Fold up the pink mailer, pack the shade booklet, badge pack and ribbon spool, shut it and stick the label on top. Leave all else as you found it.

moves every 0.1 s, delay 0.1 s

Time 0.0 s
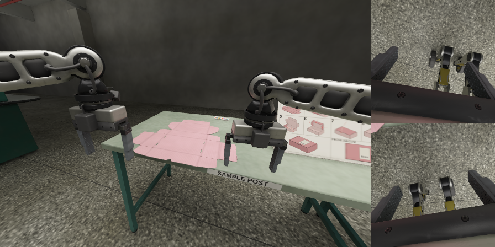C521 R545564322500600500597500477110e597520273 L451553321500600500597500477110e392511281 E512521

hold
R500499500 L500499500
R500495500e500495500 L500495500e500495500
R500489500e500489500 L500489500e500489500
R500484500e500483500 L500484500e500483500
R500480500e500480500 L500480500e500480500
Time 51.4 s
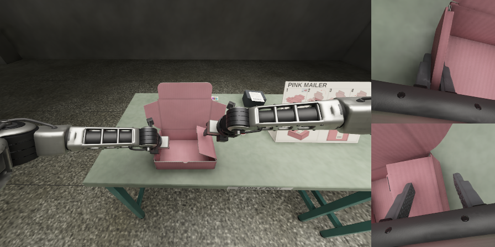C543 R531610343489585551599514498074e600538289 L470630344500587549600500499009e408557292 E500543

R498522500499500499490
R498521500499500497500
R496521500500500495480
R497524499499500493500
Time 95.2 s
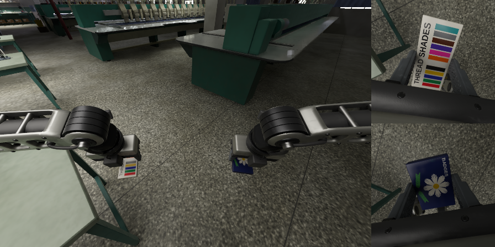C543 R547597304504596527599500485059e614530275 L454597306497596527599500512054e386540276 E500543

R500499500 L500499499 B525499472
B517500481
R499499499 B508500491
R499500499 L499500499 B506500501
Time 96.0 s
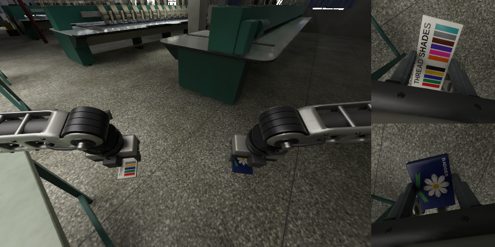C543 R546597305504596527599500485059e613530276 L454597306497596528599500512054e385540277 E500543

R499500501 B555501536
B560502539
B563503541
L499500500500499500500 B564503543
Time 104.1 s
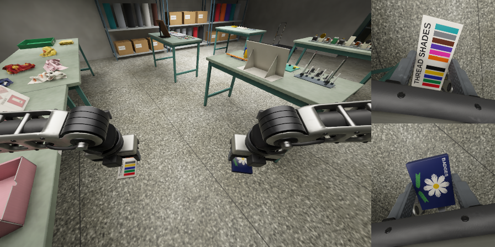C543 R546597305504596527599500485059e611530283 L454597306496596527599500513054e383540276 E500543

B569505574
B566505572
B563504570
L499500499 B560503566
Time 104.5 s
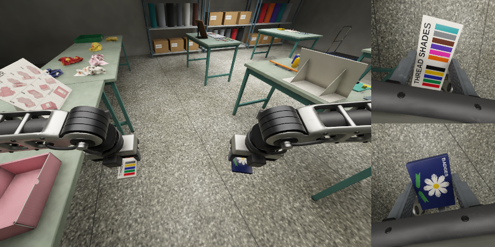C543 R546597304504596527599500485059e613530276 L454597306496596527599500513054e385540276 E500543

B557503561
B552503556
B546502551
B540502545
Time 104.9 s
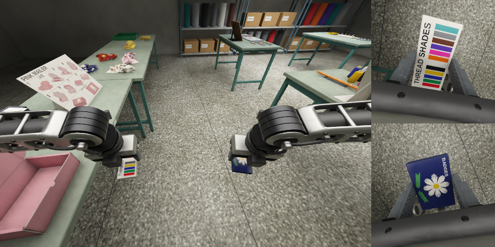C543 R546597305504596527599500485059e612530281 L454597306496596527599500513054e384540276 E500543

L501499499 B534501538
B528501530
B522500523
B515500515
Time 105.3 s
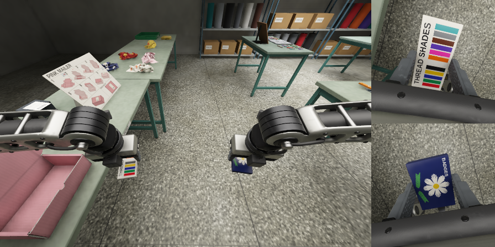C543 R546597304504596527599500485059e613529275 L454597305497596527599500513054e385540276 E500543

R501499499 L501500500 B507500508
hold
hold
hold
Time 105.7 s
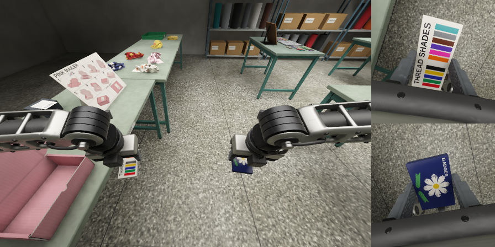C543 R547597304504596527599500485059e614530275 L454597306496596527599500513054e386540276 E500543

hold
hold
hold
B501500501
B507500507
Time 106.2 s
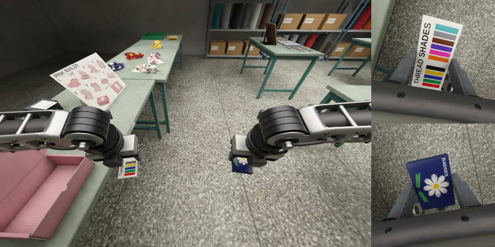C543 R546597305504596527599500485059e613530276 L454597306496596527599500513054e386540276 E500543

B517500519
B528501532
R499501502 B539502543
B548502553
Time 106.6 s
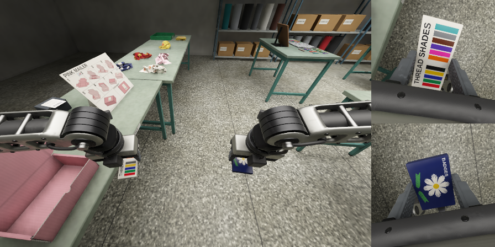C543 R546597305504596527599500485059e614530272 L454597306496596528599500513054e386540276 E500543

L499500501 B555503561
R499500501 L499500500 B560504567
B563504571
B564504573
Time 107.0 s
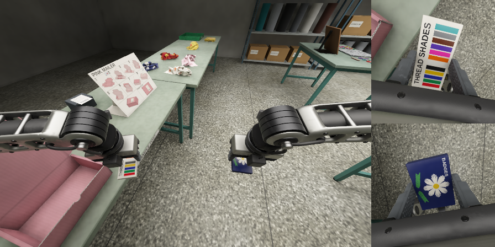C543 R546597305504596527599500485059e615530269 L454597306496596528599500513054e387540276 E500543

B564504572
B561504568
B556504563
B549503556
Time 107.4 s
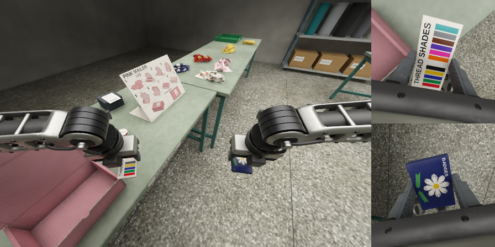C543 R546597305504596527599500485059e614529270 L454597305496596527599500513054e387540275 E500543

B541502547
B532501536
R501499499 B521501524
B510500511
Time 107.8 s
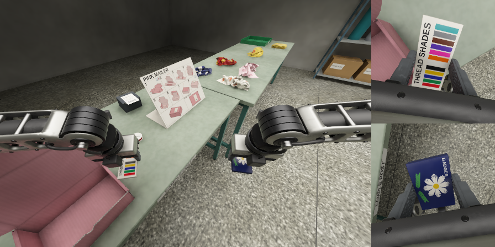C543 R546597304504596527599500485059e614529273 L454597305497596527599500513054e386540275 E500543

R501499498 L501499499 B501500506
B497500510
R500500499 B496500521
B495500532
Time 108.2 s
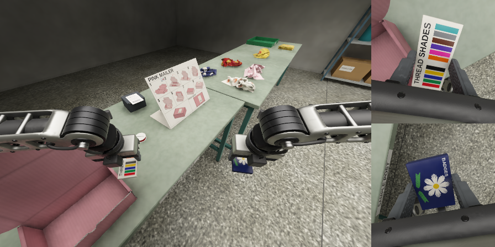C543 R546597305504596527599500485059e614530275 L454597306496596527599500513054e386540277 E500543

L499500500 B494499542
R499500500 B493499550
B492499558
B490500564
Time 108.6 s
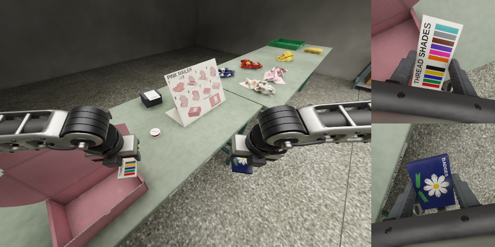C543 R546597305504596527599500485059e614530274 L454597306496596527599500513054e387540279 E500543

B489500570
L499500499 B489499574
B488499577
B488499578
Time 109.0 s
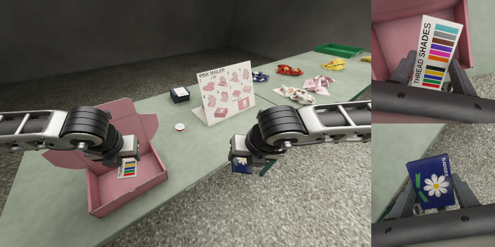C543 R546597305504596527599500485059e613530276 L454597306497596528599500513054e385540276 E500543

B488499578
B488499577
B488499574
B489499570
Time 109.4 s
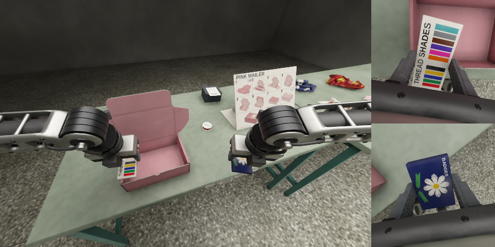C543 R546597305504596527599500485059e613530276 L454597306497596527599500513054e385540276 E500543

B490499565
B491500559
B493500551
B494500542
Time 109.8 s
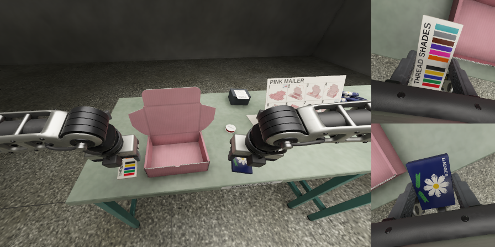C543 R546597305504596527599500485059e614530274 L454597306497596528599500513054e386540278 E500543

L501500501 B495500533
B496500524
B498500514
R501500500 L501500500
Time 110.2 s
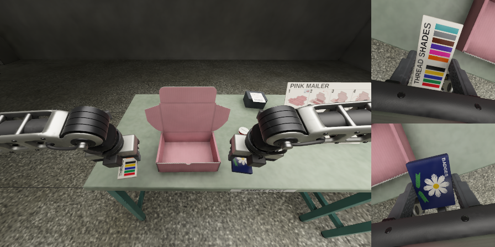C543 R546597305504596527599500485059e614530275 L454597306497596527599500513054e386540277 E500543

hold
hold
hold
R517500518500497500500 L511503510498501500500
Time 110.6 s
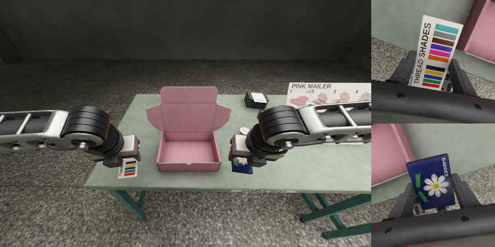C543 R546597305504596527599500485059e613530276 L454597306496596527599500513054e385540276 E500543

R532501534500495500500 L524507521496503500500
R526502526500496501500 L535511529494504500500
L539512533493505499500
R500499500501500499500 L540513535493505499500
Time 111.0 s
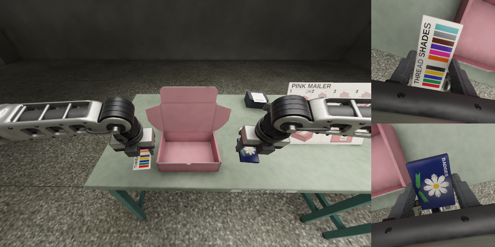C543 R555597314502596527600501490059e618530269 L463600313497598522600501510054e394542286 E500543

L541513535493505499500
L542514535493505499500
L539517533493505499500
L527531524495503499500
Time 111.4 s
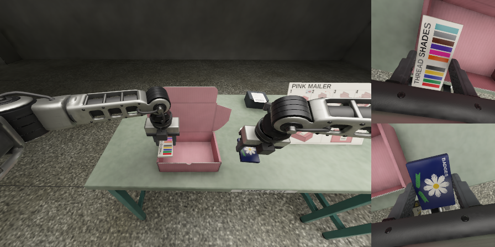C543 R556597314503596528600500490059e618530269 L484607330499600509600501501054e415546298 E500543

L513545513498501499500
L503548506500501499500
L499544502
L498533500
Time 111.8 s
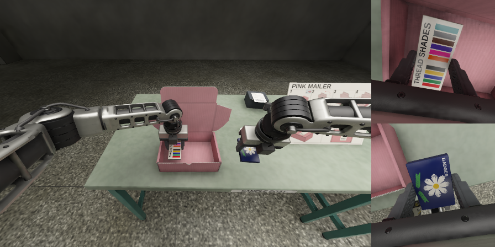C543 R556597314503596528600500490059e618530269 L489625336500600505600500499054e427554300 E500543

L498521499500500500510
L499509500500500500507
hold
hold
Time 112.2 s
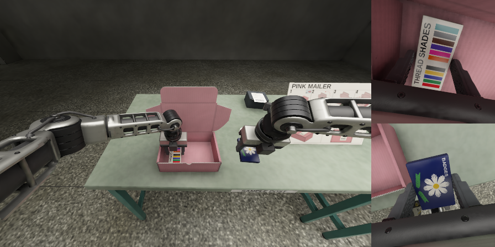C543 R556597314503596528600500490059e618530269 L489633335500600505600500498061e428559299 E500543

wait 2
R484505506497499500500 L500484500
R468510513494498500500 L500467500
R455513518492497500500 L499455501
R449515519491496501500 L496449498501500500500
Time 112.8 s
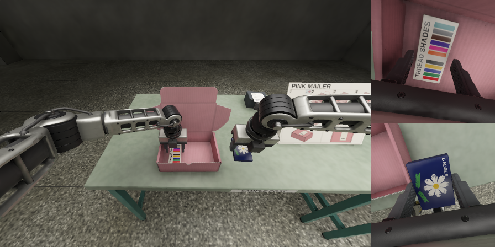C543 R551599316502597525600500491059e612531277 L489628336500600505600500499061e426556300 E500543

R446516520491496501500 L483455490503499500500
R448518520492496501500e447509534 L469467481505498501500
R460531515493497501500 L459477476507497501500
R475544509496498501500 L455483473508496500500
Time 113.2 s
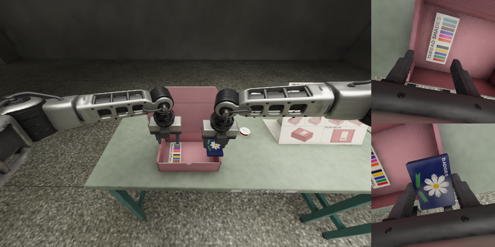C543 R526607326501600509600499497059e591534295 L482607331500600510600500500061e415546298 E500543

R490551504 L454486472508496500500
R499548501500500500500 L454487473508497501500
R502536499500500500500 L460488476507497501500
R502522499500500500510 L469491480505498501500
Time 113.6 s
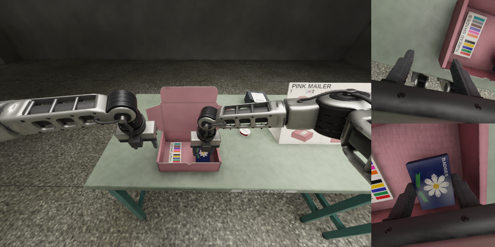C543 R520627328500600505600500499059e581546298 L462600320499597523600500505061e394542285 E500543

R502511500500500500507 L482495489
L494499497500499500500
hold
hold
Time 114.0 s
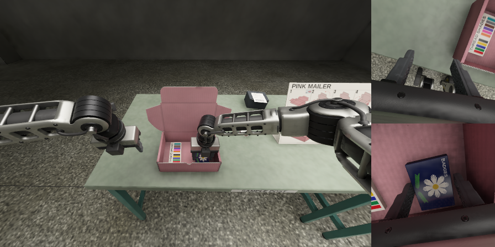C543 R520633328500600505600500499066e580549298 L453597315498596528600500507061e386540276 E500543

hold
hold
hold
R500483500
R500464500
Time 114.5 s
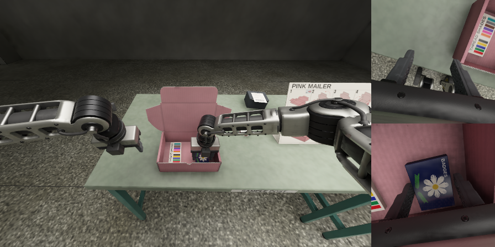C543 R520632328500600505600500499066e580549298 L453597315498596527600500508061e386540276 E500543

R500450500
R501444500500500500518
R505440502501502500500
R508440504501503500500
